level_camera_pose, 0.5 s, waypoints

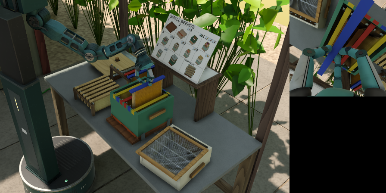R 21 1051 1508, 14 98 -17, -61 22 76, 18, tips 0 -27 153, 11 6 148, -11 6 149. Base. Camera 1360, 1 61 80, 100 -1 0
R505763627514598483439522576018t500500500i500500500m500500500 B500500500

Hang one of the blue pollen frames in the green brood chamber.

R505785627515597483438523575003t500512496i497498498m503498498
